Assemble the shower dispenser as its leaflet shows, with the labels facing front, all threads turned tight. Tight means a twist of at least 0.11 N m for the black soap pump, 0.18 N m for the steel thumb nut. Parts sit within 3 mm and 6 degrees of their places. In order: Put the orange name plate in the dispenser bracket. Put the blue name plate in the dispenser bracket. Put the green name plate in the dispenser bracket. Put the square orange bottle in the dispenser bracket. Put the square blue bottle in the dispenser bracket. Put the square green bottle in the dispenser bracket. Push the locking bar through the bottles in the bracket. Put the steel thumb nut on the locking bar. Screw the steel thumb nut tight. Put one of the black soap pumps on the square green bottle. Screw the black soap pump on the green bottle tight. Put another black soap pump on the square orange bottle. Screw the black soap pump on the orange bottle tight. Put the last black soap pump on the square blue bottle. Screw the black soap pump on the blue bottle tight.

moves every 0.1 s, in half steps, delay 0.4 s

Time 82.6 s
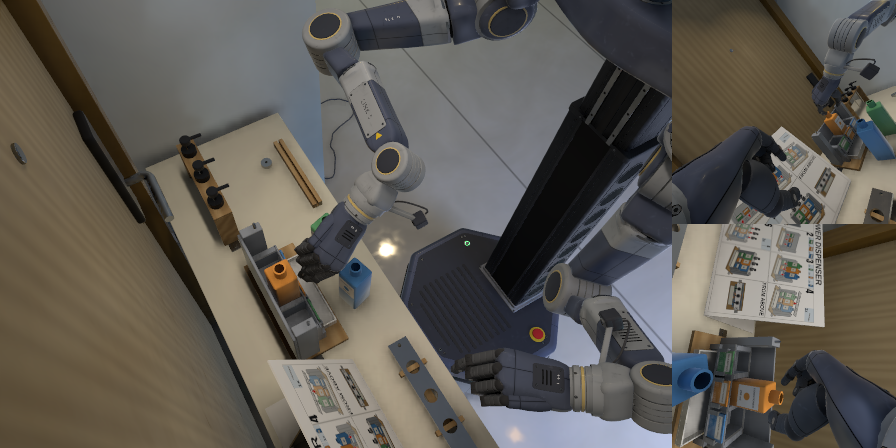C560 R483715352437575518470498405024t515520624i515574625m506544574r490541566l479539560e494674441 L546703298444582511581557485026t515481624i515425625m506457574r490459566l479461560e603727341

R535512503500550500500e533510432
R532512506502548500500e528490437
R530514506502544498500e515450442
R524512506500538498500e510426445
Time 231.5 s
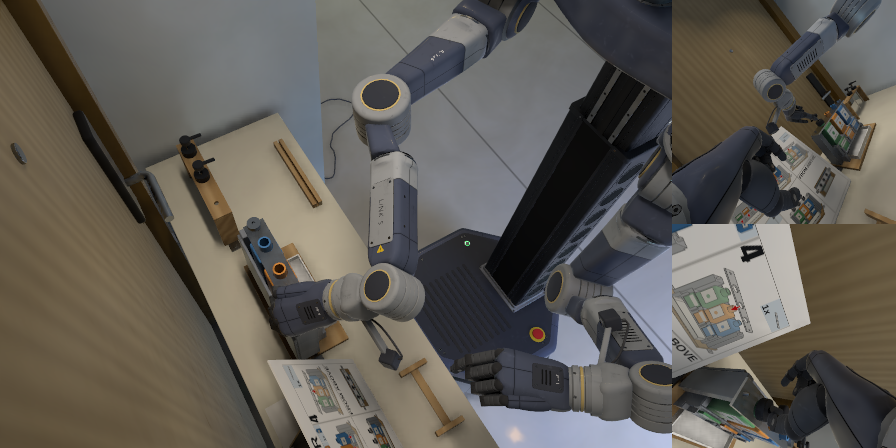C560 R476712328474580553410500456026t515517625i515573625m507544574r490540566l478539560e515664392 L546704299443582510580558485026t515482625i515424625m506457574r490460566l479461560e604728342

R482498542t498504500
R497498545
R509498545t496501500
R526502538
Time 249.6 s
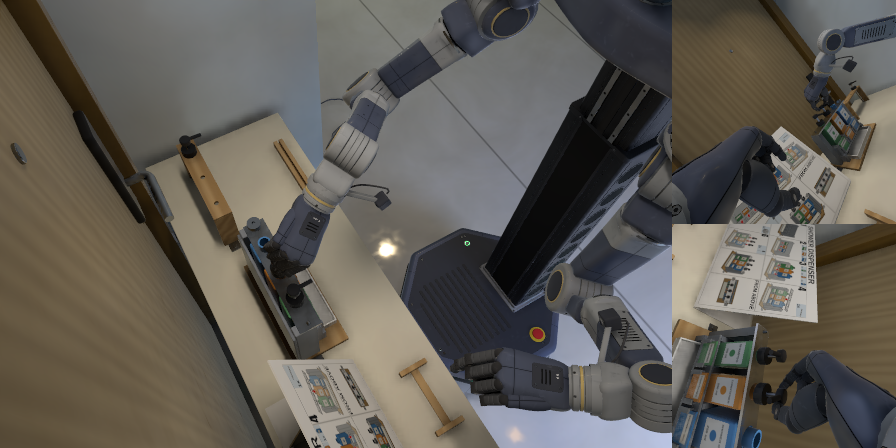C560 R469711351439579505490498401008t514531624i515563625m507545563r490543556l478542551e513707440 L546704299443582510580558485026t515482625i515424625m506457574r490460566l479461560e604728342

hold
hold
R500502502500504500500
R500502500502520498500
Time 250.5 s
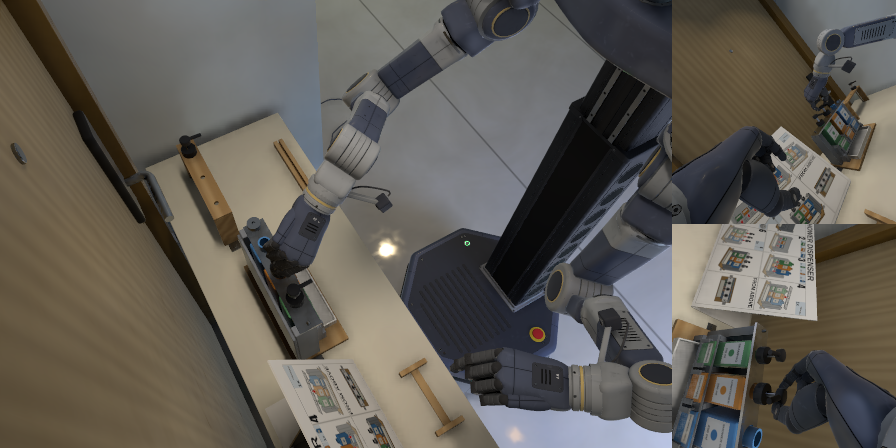C560 R469711351440579509484499401008t515531624i515563625m507545563r490543556l478542551e513707438 L546704299443582510580558485026t515482625i515424625m506457574r490460566l479461560e604728342

R500504498502546500500
R498504498500546500500
R498502498500546500500
R498502498500546500500
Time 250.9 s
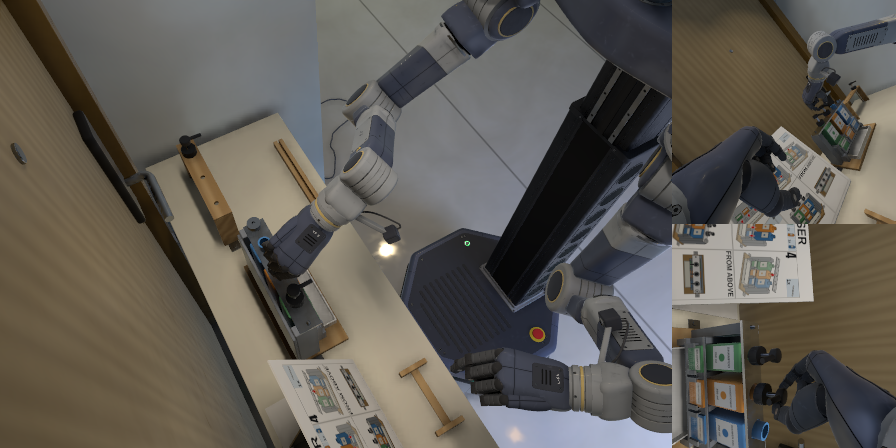C560 R469711350446580528453499412008t515531624i515563625m507545563r490543556l478542551e513705429 L546704299443582510580558485026t515482625i515424625m506457574r490460566l479461560e604728342

R498502500500546500500
R498502500500542500500t503510498i502489497
R500502500500526502500t501503499i500496499
R502502502500510500500t500499500i500501500
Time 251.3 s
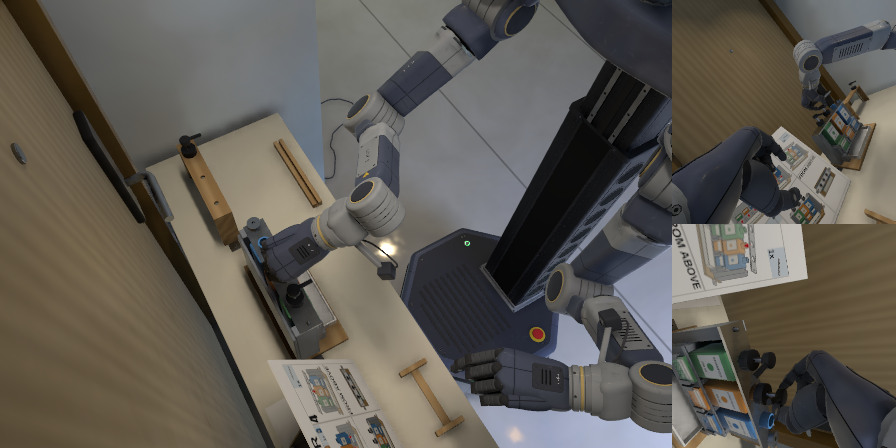C560 R469711350459580544426499432008t515531624i515563625m507545563r490543556l478542551e513700417 L546704299443582510580558485026t515482625i515424625m506457574r490460566l479461560e604728342

Rt500498500i500502500
Rt500497500i500503500
R501500504t500496500i500504500
Rt501493500i500507500m500499505r500499504l501498502
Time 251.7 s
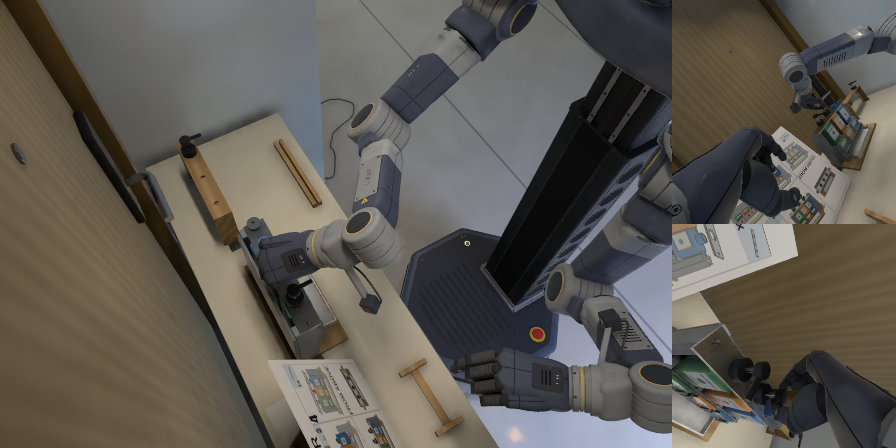C560 R469711350472579554411499455009t514530624i516563625m507545563r490543556l478542551e515695408 L546704299443582510580558485026t515482625i515424625m506457574r490460566l479461560e604728342

R500498502m500499506r500499503l501497503
Rm499500506r500498506l500499504
Rt500498500m499500506r500499504l500499503
Rm500499505
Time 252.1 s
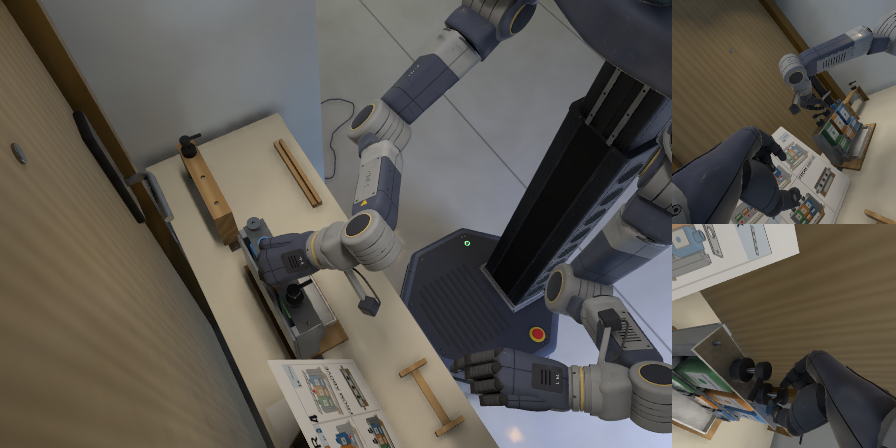C560 R469712350473580554410499456014t514527624i515567625m507545563r490543556l478542551e515695408 L546704299443582510580558485026t515482625i515424625m506457574r490460566l479461560e604728342

Rm500500502r500500502l501500502
Rm500500502r500500502l501500502
Rr500500502
Rr500500502l500500502
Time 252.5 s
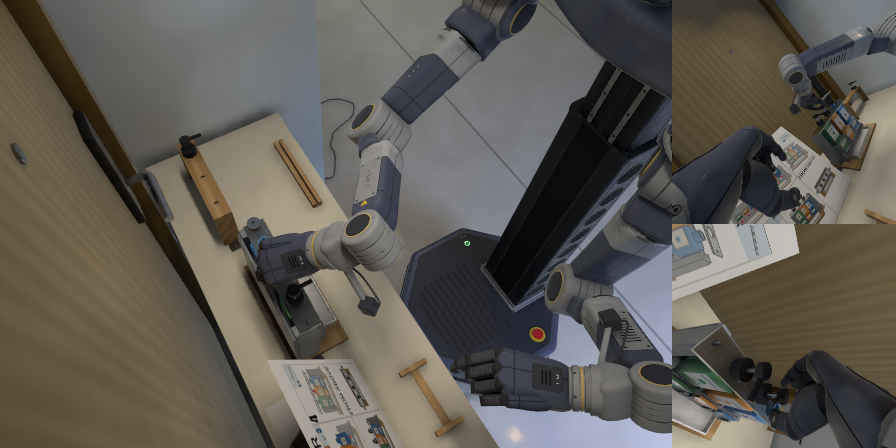C560 R469712350473580554410499456022t515522624i515573625m506544570r490541562l478539555e515695408 L546704299443582510580558485026t515482625i515424625m506457574r490460566l479461560e604728342

R502498500r500500502
R505496485l500500502
R506494468
R495496462
R481498465
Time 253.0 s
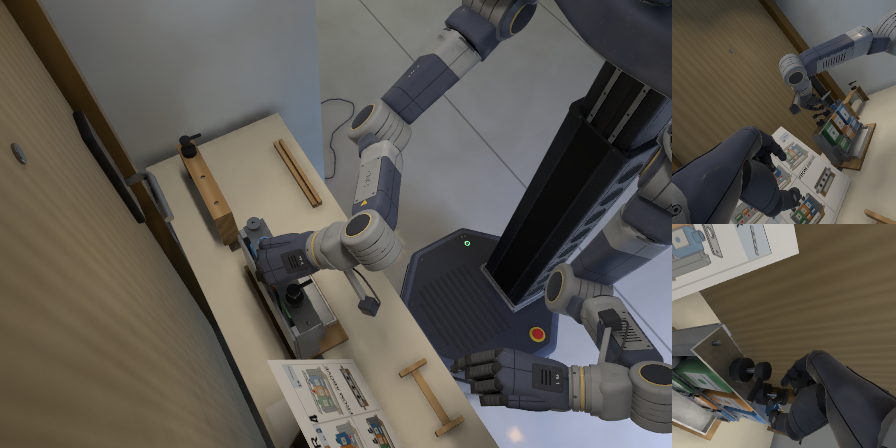C560 R469712350473580554410499456022t515521624i515573625m506544574r490541565l479539558e515695408 L546704299443582510580558485026t515482625i515424625m506457574r490460566l479461560e604728342

R471500477
R463500489
R460498506t501502500
R463498518t501503500
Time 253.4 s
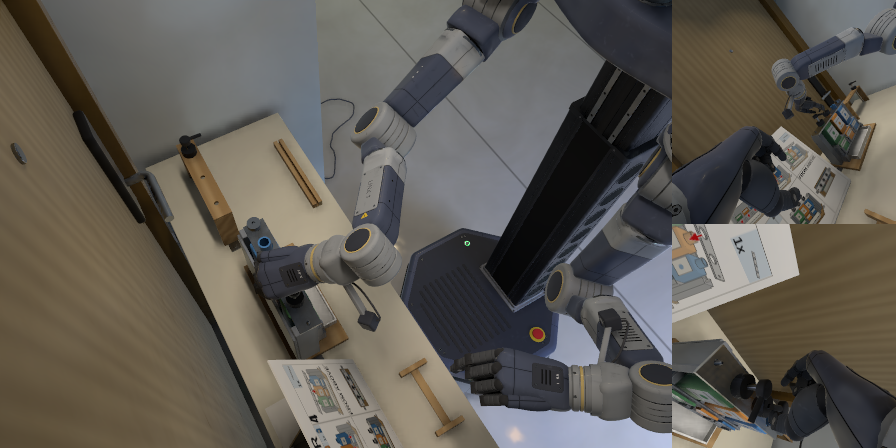C560 R468711343473579555410499456024t514520624i515573625m506544574r490541566l478539560e516691403 L546704299443582510580558485026t515482625i515424625m506457574r490460566l479461560e604728342

R469498531e480502524
R481500540t499503500
R495500546
R509500545
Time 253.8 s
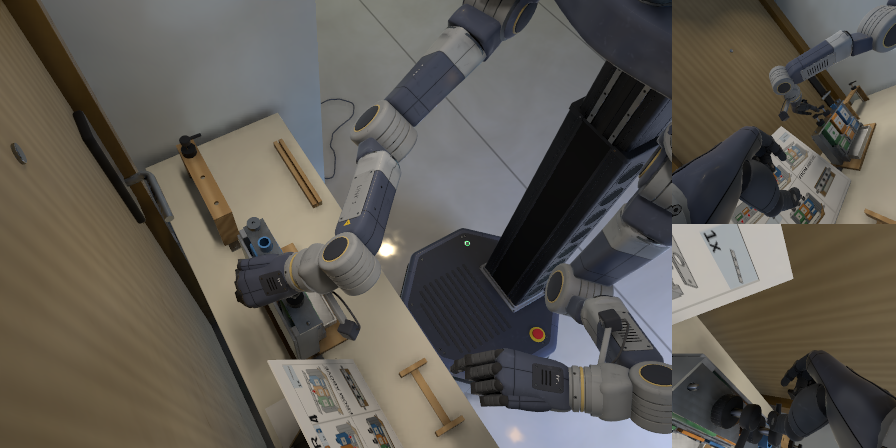C560 R461711341473579554410500456024t516519624i515573625m506544574r490541566l478539560e516686399 L546704299443582510580558485026t515482625i515424625m506457574r490460566l479461560e604728342

R524500538t498499500
R534502528
R540502515t499497500
R543500502t500496500
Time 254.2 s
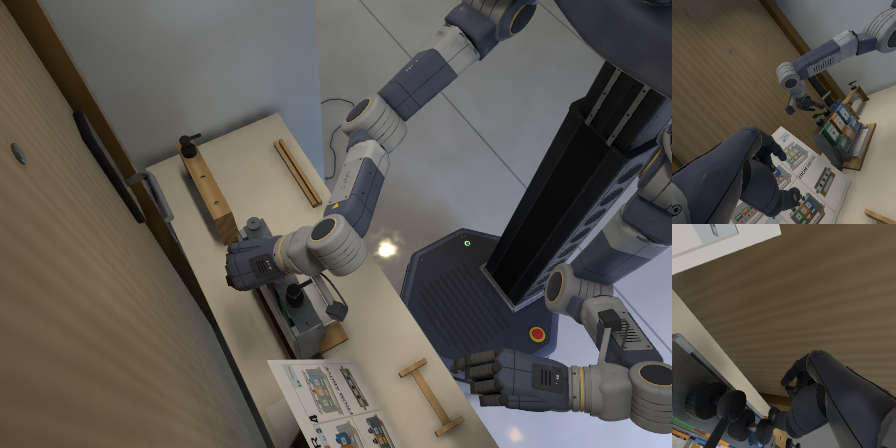C560 R457711349473580554410499456020t516524624i515573625m506544574r490541566l478539560e513689406 L546704299443582510580558485026t515482625i515424625m506457574r490460566l479461560e604728342

R540500486t501495501
R531500473
R519500464
R506500460t502498500
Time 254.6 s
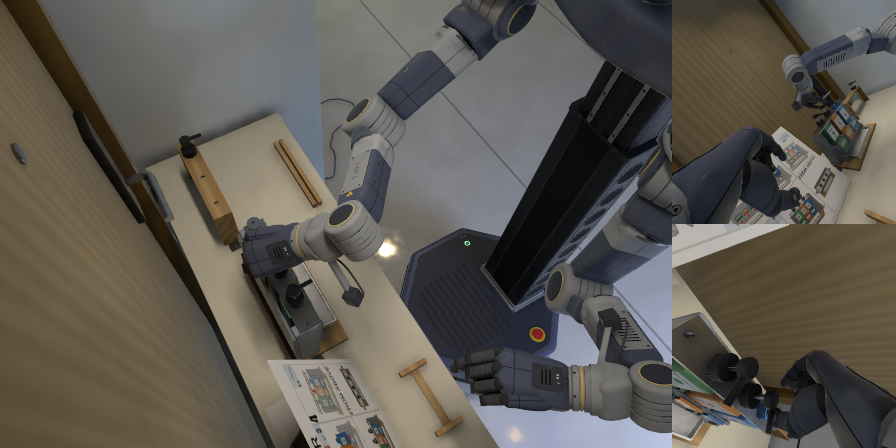C560 R464712353473580554410499456020t513524624i515573625m506544574r490541566l478539560e513694411 L546704299443582510580558485026t515482625i515424625m506457574r490460566l479461560e604728342

R493500463
R480498469t503500500
R467498480t503502500
R462498491t502503500
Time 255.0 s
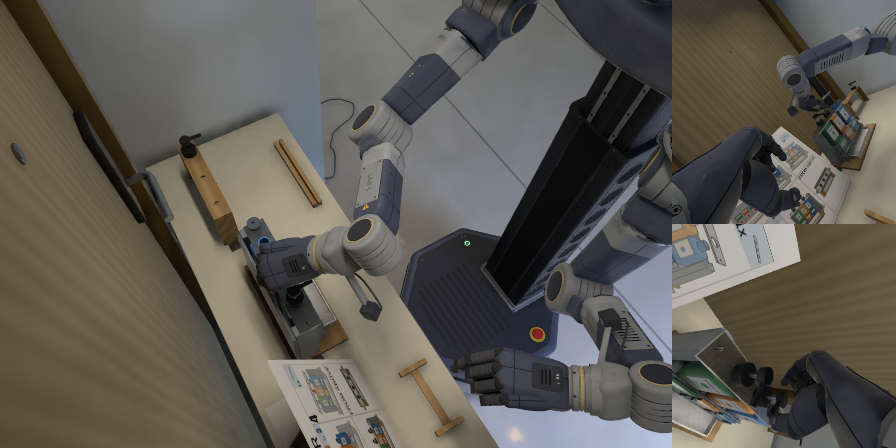C560 R470712347473579554410499456024t513519625i515573625m506544574r490541566l478539560e515694406 L546704299443582510580558485026t515482625i515424625m506457574r490460566l479461560e604728342

R460498506t501504499
R463498520t500505499
R470498533t499505499
R481500540
